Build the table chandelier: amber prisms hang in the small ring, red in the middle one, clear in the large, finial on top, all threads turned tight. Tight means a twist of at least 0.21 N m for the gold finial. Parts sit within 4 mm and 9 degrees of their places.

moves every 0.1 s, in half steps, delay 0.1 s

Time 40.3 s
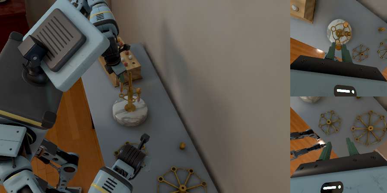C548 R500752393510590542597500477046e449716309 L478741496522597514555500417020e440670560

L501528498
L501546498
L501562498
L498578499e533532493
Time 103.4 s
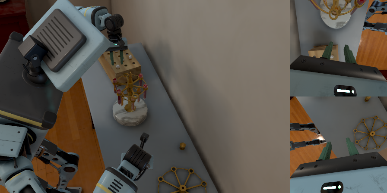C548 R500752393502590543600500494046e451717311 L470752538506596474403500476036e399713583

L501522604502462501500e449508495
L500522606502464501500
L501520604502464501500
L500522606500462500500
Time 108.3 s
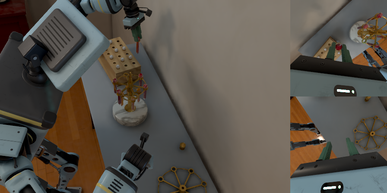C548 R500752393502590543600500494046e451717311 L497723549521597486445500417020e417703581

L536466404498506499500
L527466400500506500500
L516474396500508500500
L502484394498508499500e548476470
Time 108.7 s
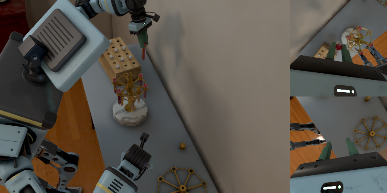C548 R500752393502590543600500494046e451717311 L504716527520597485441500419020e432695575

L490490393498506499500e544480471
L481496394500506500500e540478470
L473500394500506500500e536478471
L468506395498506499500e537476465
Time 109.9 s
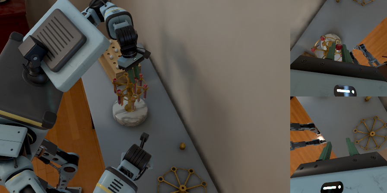C548 R500752393502590543600500494046e451717311 L494727481520597483434501425020e452688560

hold
L502514499
L501530498
L500550500
L500566500e504532507
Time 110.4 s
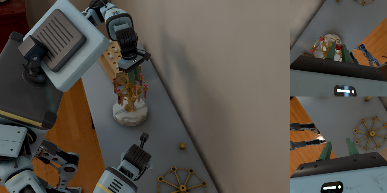C548 R500752393502590543600500494046e451717311 L494731481520597483434501425020e452689560

L500574500e507538506
L498574499
L498554499
L500536500500500500513
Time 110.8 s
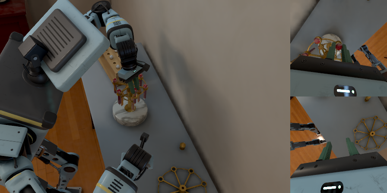C548 R500752393502590543600500494046e451717311 L494746481520597483434500425020e453696561

L500516500
L500504500
hold
hold
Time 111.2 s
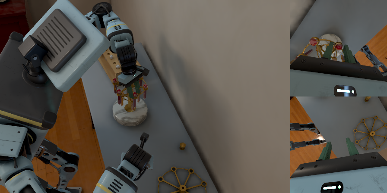C548 R500752393502590543600500494046e451717311 L494751481520597483434500425033e453698562

hold
hold
L500472500
L499442502e493478502
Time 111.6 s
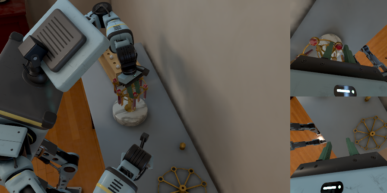C548 R500752393502590543600500494046e451717311 L494751481520597483434500425033e453698562

L495420509e488476505
L489410522500500500503e478474512
L479424550
L468446574
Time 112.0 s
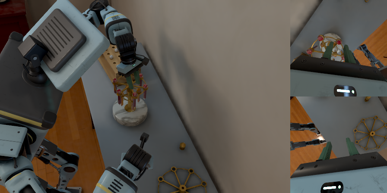C548 R500752393502590543600500494046e451717311 L493735483520597483434500425034e450692563

L461472591
L459490596
L457498598
L457498596
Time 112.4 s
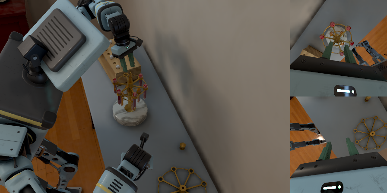C548 R500752393502590543600500494046e451717311 L485727502520596483434500425036e433695574

L459502598
L459510596
L459518596
L459524596
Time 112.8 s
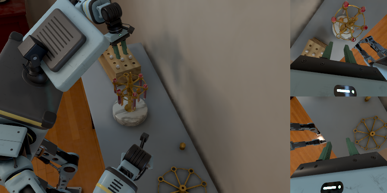C548 R500752393502590543600500494046e451717311 L476727524520596482434500425036e413704582

L462532593
L465540592e419540499
L465544592502498501500
L463546591
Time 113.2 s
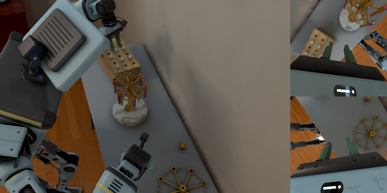C548 R500752393502590543600500494046e451717311 L468734545520596482434500425036e393716583

L464546587502500501500
L463546589
L465546590e451520483
L465546590e453512484
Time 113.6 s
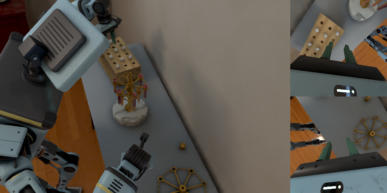C548 R500752393502590543600500494046e451717311 L460745565520596483434500425036e378723580

L463546589
L463546589
L466546588
L466546588
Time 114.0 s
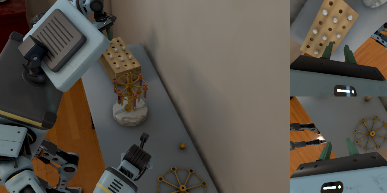C548 R500752393502590543600500494046e451717311 L452755585520596482434500425036e370726577

L464544585
L469544578502500501500
L480540555e498498499
L490536526e498498499
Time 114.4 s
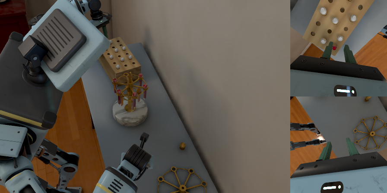C548 R500752393502590543600500494046e451717311 L445764601520596482434500425036e368728576

L497520510e500500500
L499506502e498500499
hold
hold
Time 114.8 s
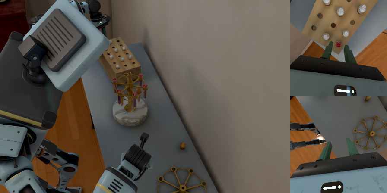C548 R500752393502590543600500494046e451717311 L443770607520597483434500425036e367728576

hold
hold
L500516500
L498532499
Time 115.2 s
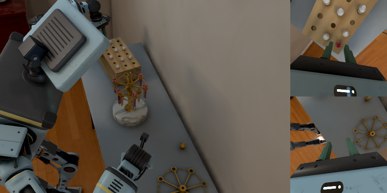C548 R500752393502590543600500494046e451717311 L443770607520597483434500425036e367728576

L498534499
L500526500
L500516500
hold
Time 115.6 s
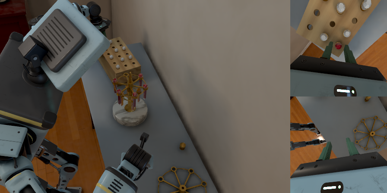C548 R500752393502590543600500494046e451717311 L443777607520597483434500425036e367729575

hold
L500498500500500500464
hold
L500500500
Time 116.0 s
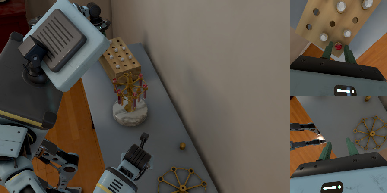C548 R500752393502590543600500494046e451717311 L443777607520597483434500425033e367730575

hold
L500496500
L500476500
L500448500
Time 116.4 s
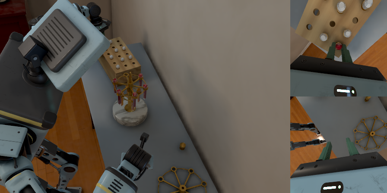C548 R500752393502590543600500494046e451717311 L443777607520597483434500425020e367729575

L500420500
L501400498
L505396489e516476511
L514404473e521476513
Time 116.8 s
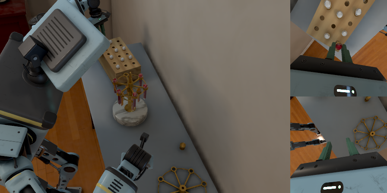C548 R500752393502590543600500494046e451717311 L443760607520597483434500425020e368727576

L527428443500504500500e520484510
L537454417500508500500e517492507
L543468404500510500500e519494508
L545470403498508499500e526492510
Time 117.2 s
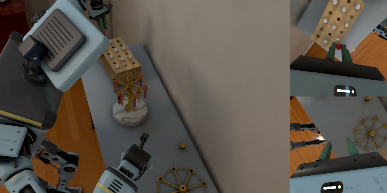C548 R500752393502590543600500494046e451717311 L448744595519597483432501427020e372723578

L543470402498508499500e530488511
L544470400498508499500
L546472401498508499500
L546472401498510499500
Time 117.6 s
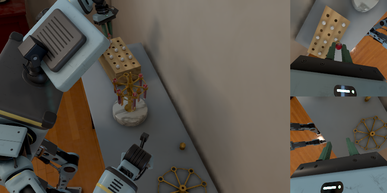C548 R500752393502590543600500494046e451717311 L457737573518597482427501431020e379721581

L544470400498510499500
L544470400498508499500
L546470401498508499500
L543470402498508499500
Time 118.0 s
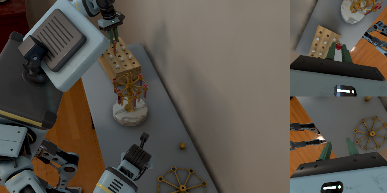C548 R500752393502590543600500494046e451717311 L467731551517597481423500436020e393715583

L543470402498508499500
L543470402500508500500
L542474406500508500500
L537484415498508499500e577468481
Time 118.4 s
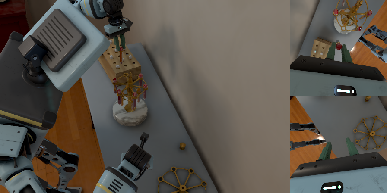C548 R500752393502590543600500494046e451717311 L477724530515597480419500441020e412705582

L525504445498506499500
L512522474
L504516495
L500506500
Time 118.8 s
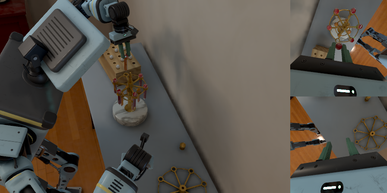C548 R500752393502590543600500494046e451717311 L482725516514597479417500444020e423701579

hold
hold
L500510500
L498522501
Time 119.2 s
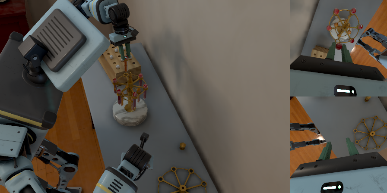C548 R500752393502590543600500494046e451717311 L482726516514597478417500444020e423701579

L498532501
L500538500
L500552500
L500566500
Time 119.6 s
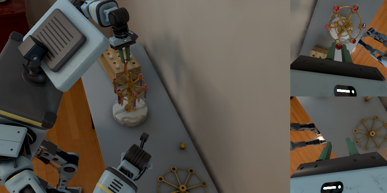C548 R500752393502590543600500494046e451717311 L482732516514597478417500444020e421703580

L500568500
L499564502
L500548500
L498530499500500500513
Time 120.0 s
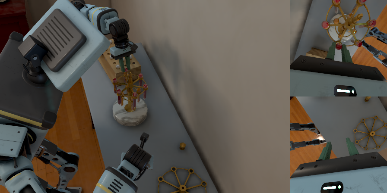C548 R500752393502590543600500494046e451717311 L482747516514597478417500444020e419706581

L498512499
L500504500
hold
hold
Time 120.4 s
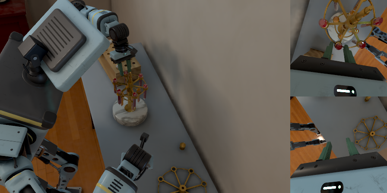C548 R500752393502590543600500494046e451717311 L482751516514597478417500444033e418707581

hold
L500480500
L500460500
L500446500
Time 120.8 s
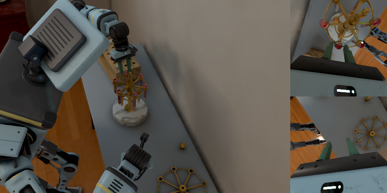C548 R500752393502590543600500494046e451717311 L482748516514597478417500444033e418707581

L500442500
L500450500
L500462500
L500478500
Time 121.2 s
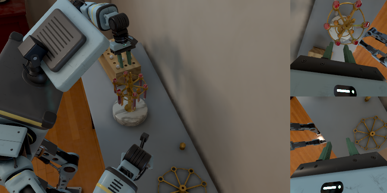C548 R500752393502590543600500494046e451717311 L482737516514597478417500444033e420704580

hold
hold
hold
B501500505
B505499519
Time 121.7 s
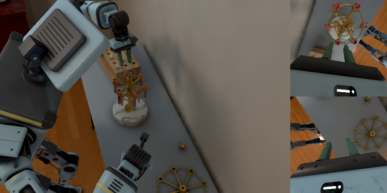C548 R500752393502590543600500494046e451717311 L482735516514597478417500444033e420703580

B509498537
B512497550
B513497555
B513498551
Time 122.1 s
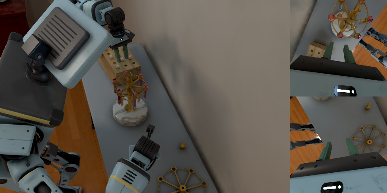C548 R506752402499590543600500502046e466717318 L478735523516597480421500438033e409703583

L500500500 B510498539
B505499521
hold
hold
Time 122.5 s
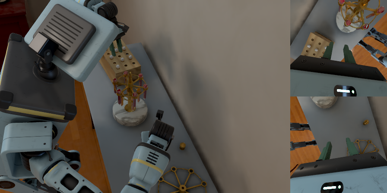C548 R515753419493590542599500517046e485717329 L470735535519597482431500428033e396703584

hold
hold
R505504497500500500504 L499500504
R517518486498502499500 L488502519
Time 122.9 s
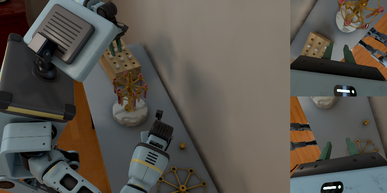C548 R514752419493590542599500516046e484717328 L470735535519597482431500428033e396703584

R533538474494504500500 L476502539
R551556463492504500500 L466504559
R562566453492504500500 L460506572
R565570450490504497500 L457506577
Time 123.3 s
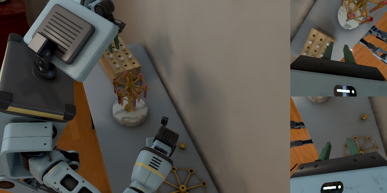C548 R522760413494592539599501514050e484720328 L465735543519597482431500428033e388706584

R565570450490506497500 L454504578
R565570450490506499500 L455506576
R567572449488506499500e511516520 L458506571
R564570452490506497500e514512523 L469504557
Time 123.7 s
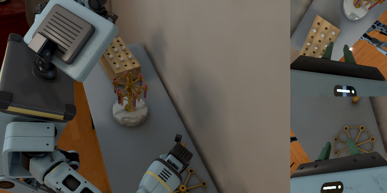C548 R536776402496594532599501510050e484725330 L455737560519596481431500428033e375713583

R559564457490504497500 L477502541
R538556470 L487502521502500501500
R519544487496502499500 L496502507
R508524494
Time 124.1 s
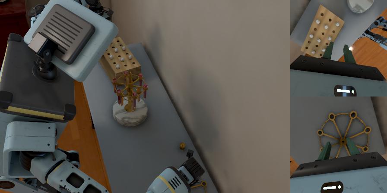C548 R548790393497596526600501507050e487728335 L450737570519597482431500428033e369716581

R502506499
hold
hold
R507516496
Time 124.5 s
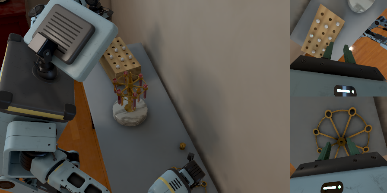C548 R549793392498597525600500507050e487730336 L450737570519597482431500428033e369716581

R512532493
R507538496
R504532499
R500518500
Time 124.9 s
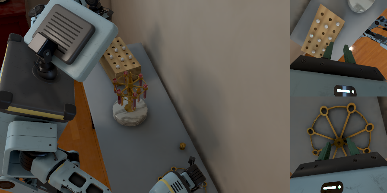C548 R551799391498597526600500507050e487732338 L450737570519597482431500428033e369716581

R500504500
hold
R501500498500500500460
R500500500500500500460
R500500500500500500460
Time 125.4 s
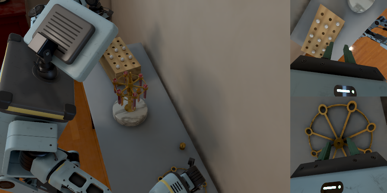C548 R551801391498597525600500507045e487733338 L450737570519597482431500428033e369716581

R500500500500500500469
R500496500
R499476502
R496450505
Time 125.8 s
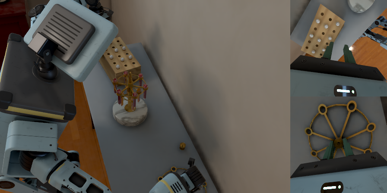C548 R551801391498597525600500507029e487733338 L450737570519597482431500428033e369716581

R487424521e503464488
R476412539e503460488
R468410553e507466498 Le499494498
R464416558e507470504
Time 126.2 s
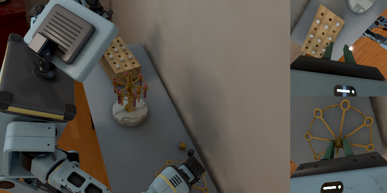C548 R548787396498597525600500506027e488727336 L450737570519597482431500428033e369716581

R463416562e510468509
R461418562e513470514
R461418562e513470519
R461416562e516464523
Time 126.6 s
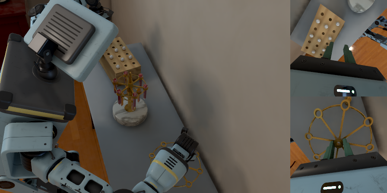C548 R541771407498597525600500506027e490720338 L450737570519597482431500428033e369715581

R462418560500498500500
R463420562
R463418562
R462418560
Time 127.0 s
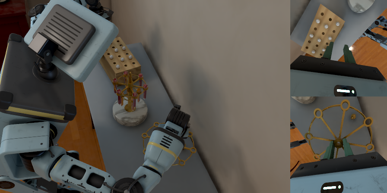C548 R532753421498597525600500507027e493713344 L450737570519597482431500428033e369716581

R462418560
R463420562e511454547
R459426567502498501500e509452553
R458434573
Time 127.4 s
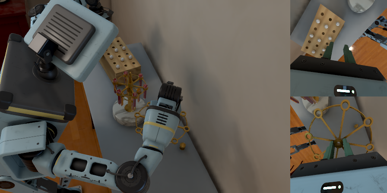C548 R523733436498597525600500507027e497704354 L450737570519597482431500428033e369716581

R455448581
R452460586
R451478590
R450490592e500480579
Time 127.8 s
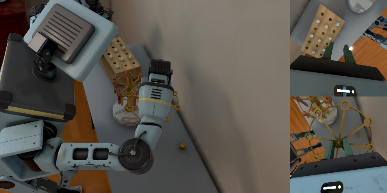C548 R513722454497597526600501508027e499696370 L450737570519597482431500428033e369715581

R449498595500498500500e493480581
R451498596e489486586
R451498596e484490589
R450500594e478488587
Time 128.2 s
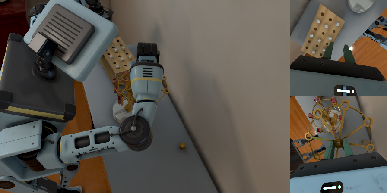C548 R502721475497597525600501509027e497692389 L450737570519597482431500428033e369715581

R453498590e473488584
R457500581e471490577
R471510556
R485518529
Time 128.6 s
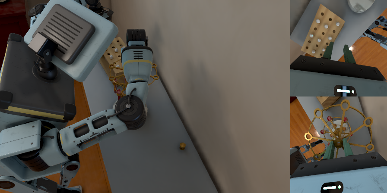C548 R491722495497597525600501509027e492690407 L450737570519597482431500428033e369715581

R495514509
hold
hold
hold
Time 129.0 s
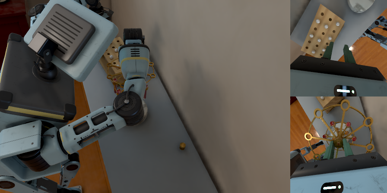C548 R489725499497597525600500509027e491692411 L450737570519597482431500428033e369715581

R500498500500502500500
R500498500500506500500
R498498499501510498500
R498498499501510498500
R501498498500510500500
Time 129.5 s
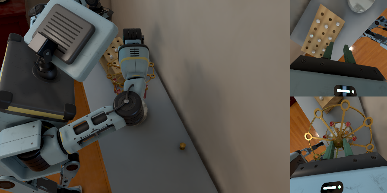C548 R489725499499597526600500504027e491691411 L450737570519597482431500428033e369715581

R501498498500510500500
R498500499502510501500
R498500499502508501500
R498504499500506500500
